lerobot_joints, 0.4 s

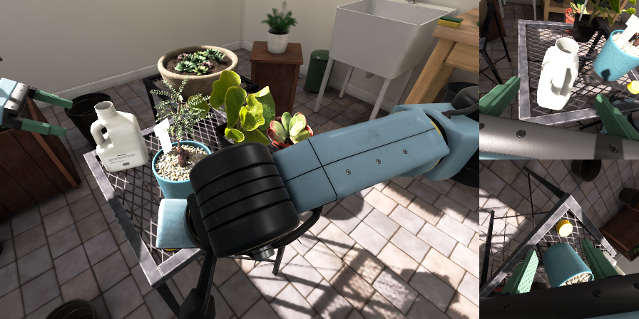R joints 83 8 -89 129 -121 83 -71, 271 96 167, 27 38 -88, -27 91 31, 66. L joints 69 63 -67 48 135 -80 93, 537 472 178, 37 -74 -57, -90 -44 0, 110. Torso joints 227. Camera 102 8 503, 71 7 -70, 10 -100 0
{"right_j1.pos": 83.5, "right_j2.pos": 7.8, "right_j3.pos": -88.7, "right_j4.pos": 129.1, "right_j5.pos": -120.5, "right_j6.pos": 83.3, "right_j7.pos": -71.3, "right_grip.pos": 60, "left_j1.pos": 69.5, "left_j2.pos": 62.9, "left_j3.pos": -67.2, "left_j4.pos": 48.3, "left_j5.pos": 135.5, "left_j6.pos": -79.9, "left_j7.pos": 93.1, "left_grip.pos": 100, "t1.pos": 227.4}

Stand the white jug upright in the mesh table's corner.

{"done": true}
